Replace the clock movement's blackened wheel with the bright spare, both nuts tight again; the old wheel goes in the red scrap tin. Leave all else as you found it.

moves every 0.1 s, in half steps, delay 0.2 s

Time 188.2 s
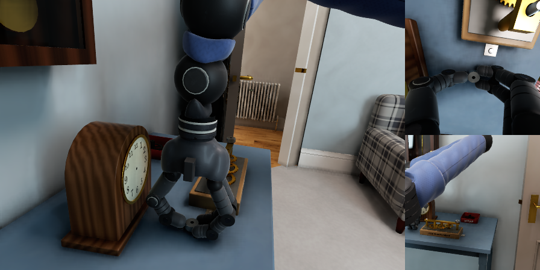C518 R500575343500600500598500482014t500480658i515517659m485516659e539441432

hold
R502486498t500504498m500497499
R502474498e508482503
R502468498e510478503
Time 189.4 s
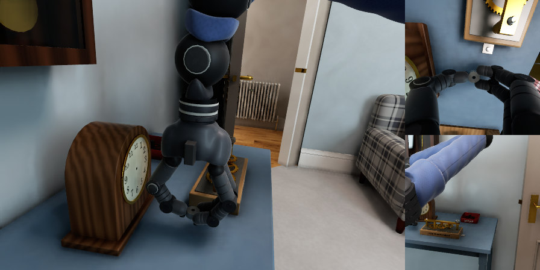C518 R500568343500600500598500482013t500481658i515517660m485515659e541436432

R502452504500414500500e524450497
R503452506500404498500e526446495
R503454510502404498500e528448499
R504458516500406500500e531458505
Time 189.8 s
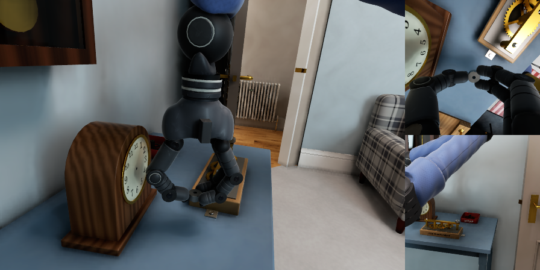C518 R501559344499600500595501531013t500481658i515517660m485515659e546426432

R505462524500408500500e533460510
R507476531502410500500e532468515
R510486537500408500500e532476519
R512492539500410500500e532480521
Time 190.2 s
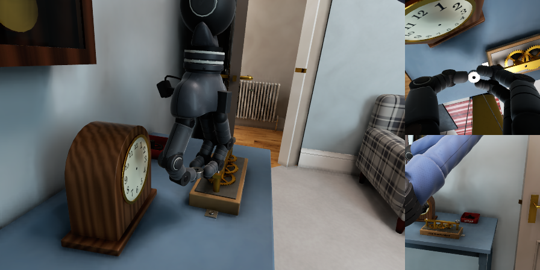C518 R501550348500600500551500586013t500481658i515517660m485515659e552415432

R516496538502410500500e528482517
R522498534502408500500e530480519
R531498529502406500500e530480517
R537502522500412500500e526486515
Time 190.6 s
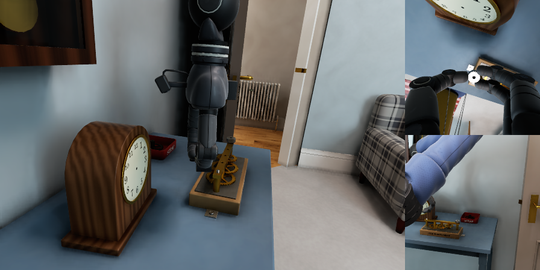C518 R504548356500600500484500599013t500481658i515517660m485515659e560410436

R538510514500424498500e518494514
R527518507502448498500e505504508
R514520498502478500500e494510503
R504512496500496500500
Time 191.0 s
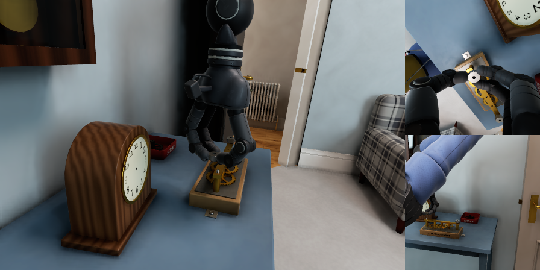C518 R511550362500600500428500569013t500481658i515517660m485515659e565406439

R502504498
R502500500500500500500
hold
hold
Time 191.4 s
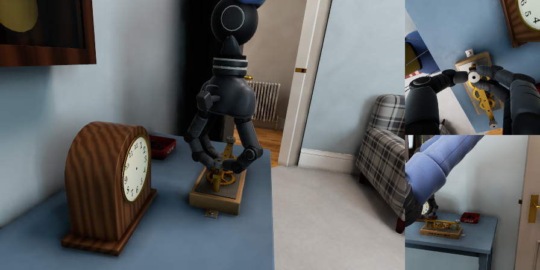C518 R513553362500600500421500561013t500481658i515517660m485515659e564407439

R500500496
R500502496
R500506498
R502508498
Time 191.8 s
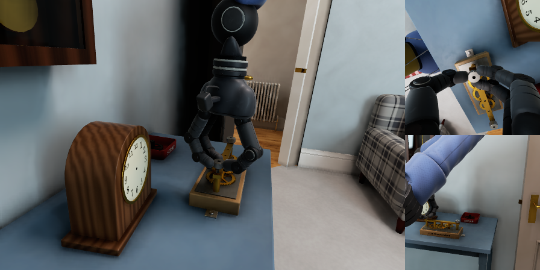C518 R513553362500600500421500561013t500481658i515517660m485515659e564407439

hold
hold
hold
Rt500503499i500495498
